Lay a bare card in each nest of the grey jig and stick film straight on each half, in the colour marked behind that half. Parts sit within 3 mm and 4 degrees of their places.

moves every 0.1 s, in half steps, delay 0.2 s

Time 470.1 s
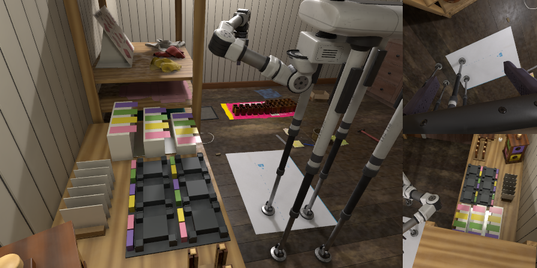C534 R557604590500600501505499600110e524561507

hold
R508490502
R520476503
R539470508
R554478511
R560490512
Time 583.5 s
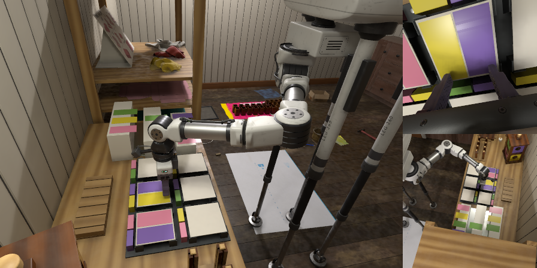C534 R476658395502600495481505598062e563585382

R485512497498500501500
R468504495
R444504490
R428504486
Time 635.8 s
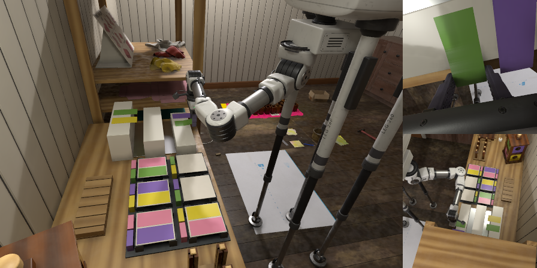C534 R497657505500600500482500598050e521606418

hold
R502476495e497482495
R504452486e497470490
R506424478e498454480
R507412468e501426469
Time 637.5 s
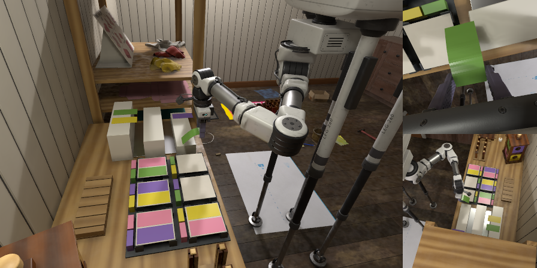C534 R507639448500600500482500598050e568592382

R516516386
R519516386
R519516386
R517518387498498501500e574498502
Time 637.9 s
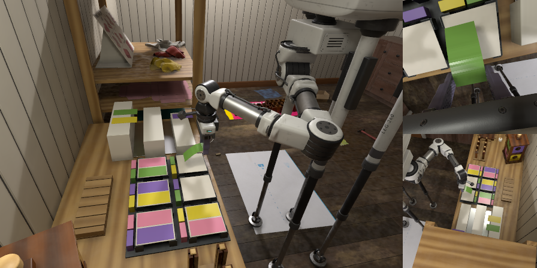C534 R510642425500600501482499598050e588592380

R517522392e562496504
R515524400e549498505
R513524421
R509522442
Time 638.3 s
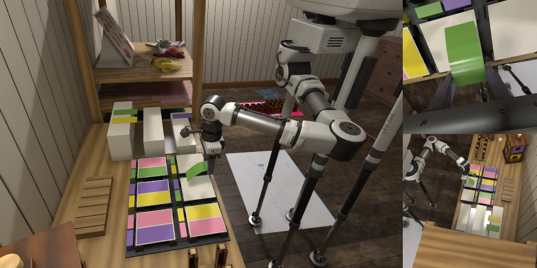C534 R513646406500600500481500598050e599592380

R504514470
hold
R500500500
hold
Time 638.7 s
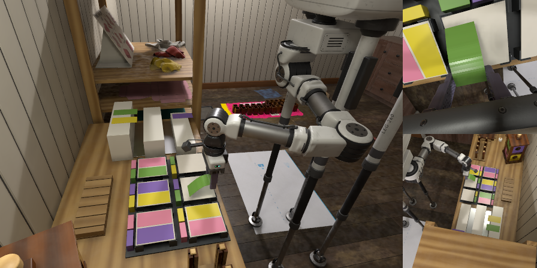C534 R515649396500600500481500598050e604593381

hold
R498522501
R498544501
R498556501
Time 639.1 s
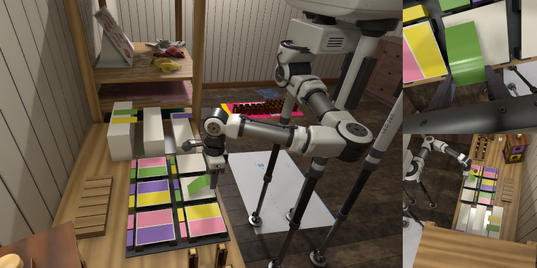C534 R515649396500600500481500598050e604593381

R499548498
R499532498
R500516500500500500512
R500504500
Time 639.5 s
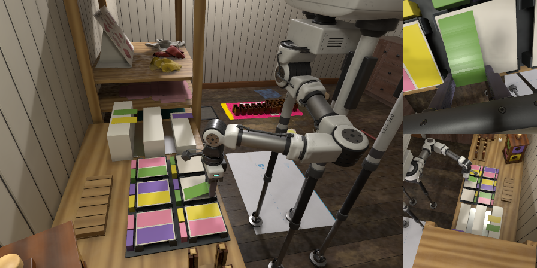C534 R514660396500600500481500598050e604599382

hold
hold
hold
hold
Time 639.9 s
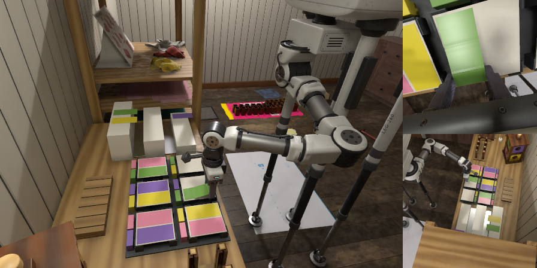C534 R514660396500600500481500598054e604599382

R500500500
R500492504502500499500e496490497
R500484512
R496484525505500502500
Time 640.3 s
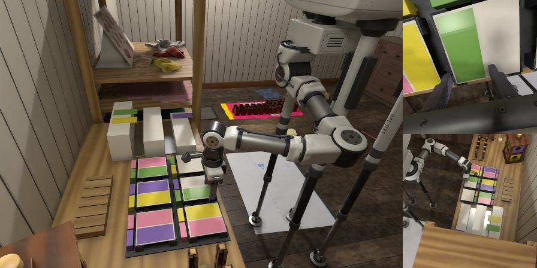C534 R514660396500600501481500598062e604599382

R494492538508500502500
R494502538510500501500
R496510530507500501500
R498516517
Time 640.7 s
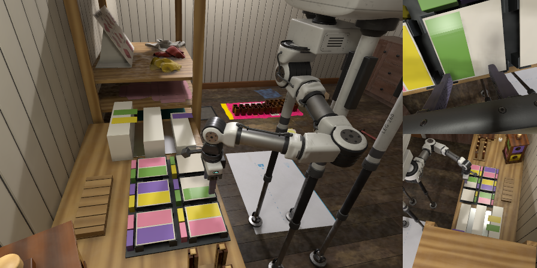C534 R514658401500600504481496598062e603599382

R498516508503500501500
R485510497
R468504493
R441506489
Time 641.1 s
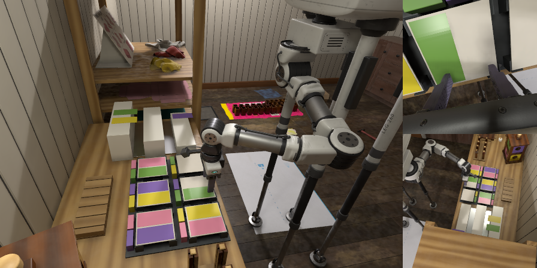C534 R513660404500600507481493598062e602601382

R426506487e430496494
R418506484e426494495
R422506484
R448506493
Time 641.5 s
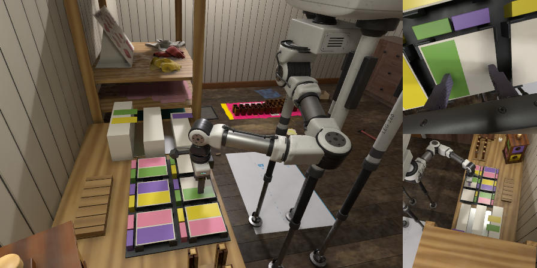C534 R503660402500600507480494598062e593601382

R476506498
hold
hold
hold
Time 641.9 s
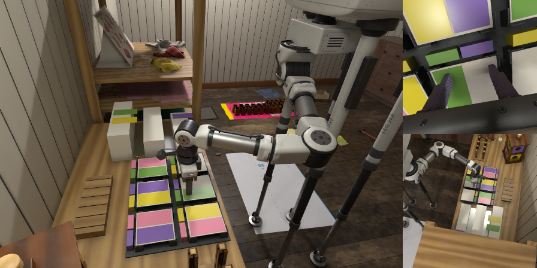C534 R494660401500600506480494598062e583600381

R499482510
R499458523501502502500
R500442548
R500442573e477476497
R500460598498500501500e468482500
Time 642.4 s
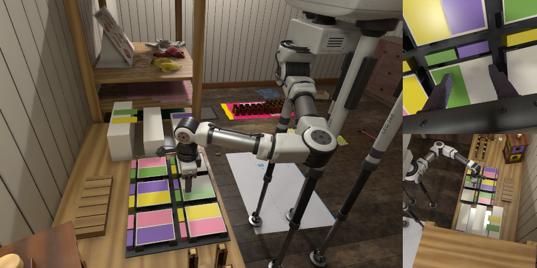C534 R494655404500600507481493598062e583598381

R499478613497500499500
R500492619
R500498619
R500502619500500500500e434506517
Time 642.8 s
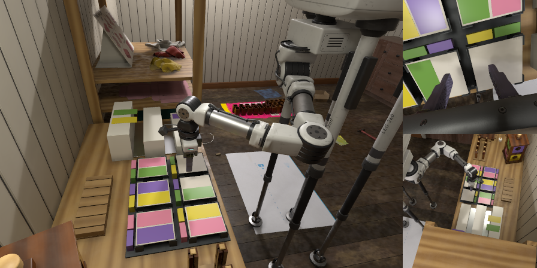C534 R494648423499600505481495598062e575596382

R499504620497502499500
R499504620
R499506620
R500508619500500500500
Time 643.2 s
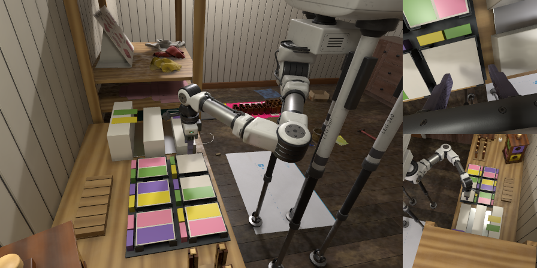C534 R494648447499600503482497598062e560598386

R500508619e409510551
R499508620500500500500e407508559
R498506618498500501500e406506566
R498506618e410510576
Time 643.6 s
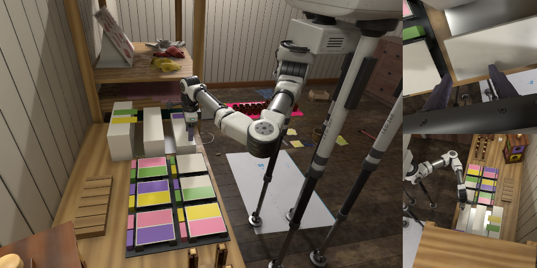C534 R494650468500600503482497598062e547600393

R500506619499500498500e413508581
R500506619499500498500e418508587
R500508619e424508593
R498508616e434506595
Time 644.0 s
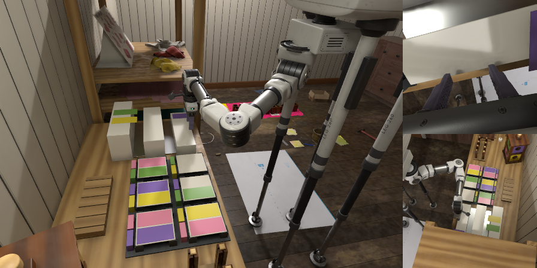C534 R494651494500600501482499598062e524602412

R498508607
R499506588498500501500
R500506564
R499504535
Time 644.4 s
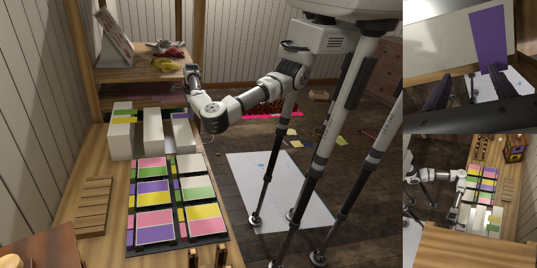C534 R494653517500600500482500598062e512603430

hold
R500500500
hold
hold
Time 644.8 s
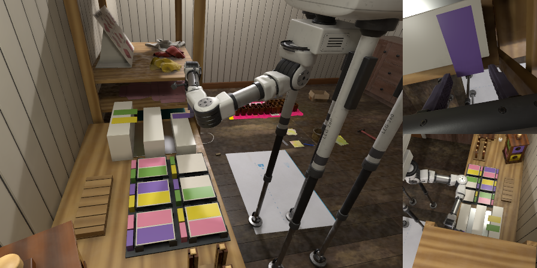C534 R494653523500600499482501598062e511604435

R498516501
R497530499
R496534497
R494526497
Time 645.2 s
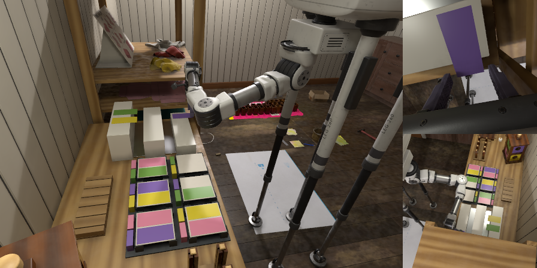C534 R494654523500600500482500598062e511604434

R495516498
Re499496498
hold
R500498500502500499484
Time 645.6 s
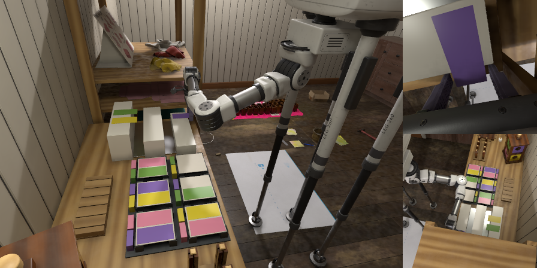C534 R493660523500600500482500598062e512606434

hold
R500500500500500500500
hold
hold
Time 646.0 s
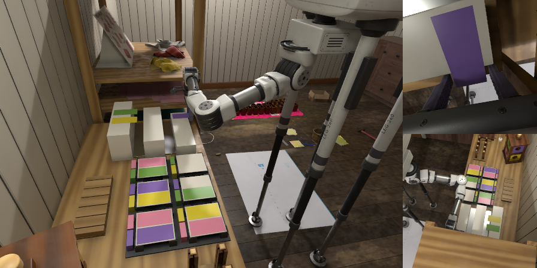C534 R493660523500600500482500598062e512606434

hold
hold
R500494500500500500495
R500488500
R500488500
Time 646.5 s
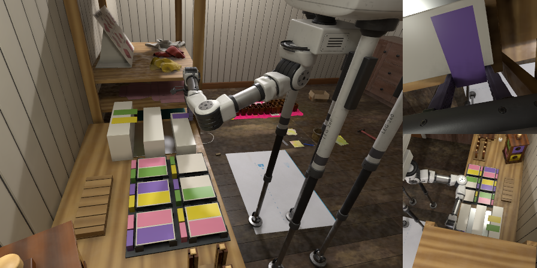C534 R493660523500600500482500598050e512606434

hold
R502494499
R503496501
hold
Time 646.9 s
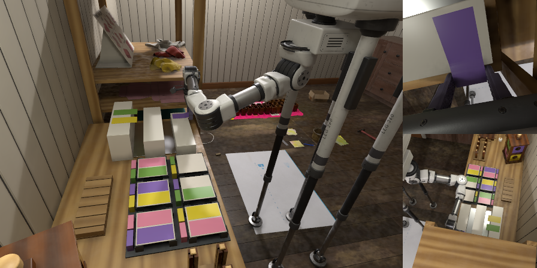C534 R493658523500600500482500598050e512606434

R504496500
hold
R503500501
R503500501
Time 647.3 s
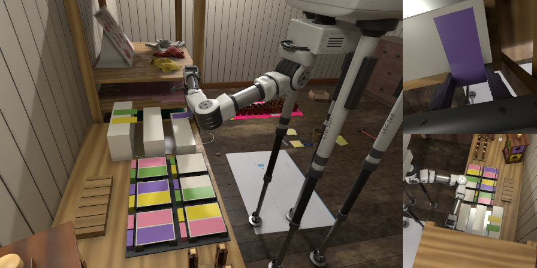C534 R493658523500600500482500598050e511605434

hold
R503500501
hold
hold
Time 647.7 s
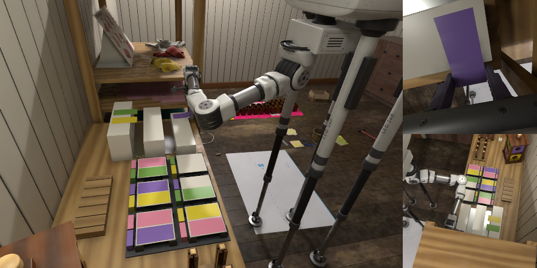C534 R493658523500600500482500598050e511605434

hold
hold
R500500500
hold
hold
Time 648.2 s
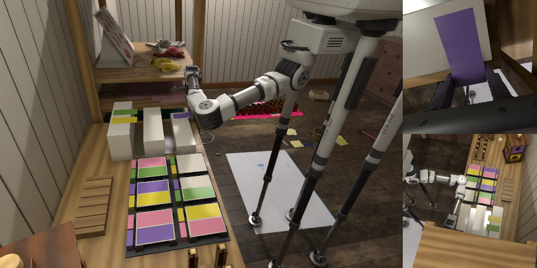C534 R494658523500600500482500598050e511605434

R502476495
R504450486
R507420475e495456480
R507410464e496422463
R510422437e513426438
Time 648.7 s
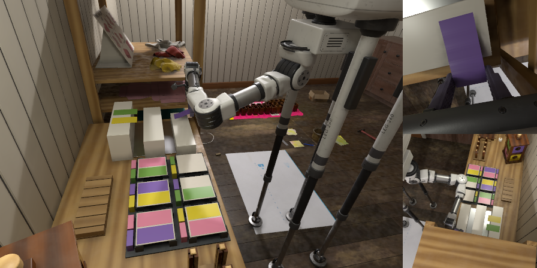C534 R494652521500600500482500598050e511604433

R515448409e538456417
R518474389e562488401
R519490382e575500401
R519502382e584506405
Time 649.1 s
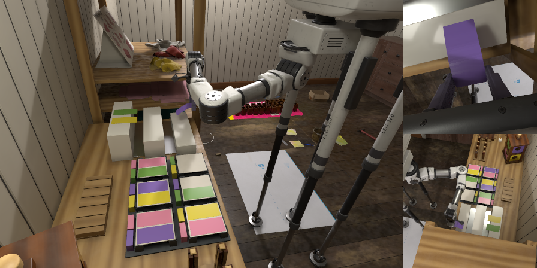C534 R497637504500600501482499598050e517592417

R519508382e593506409
R519514382e600506416
R519516382e605504425
R520518384
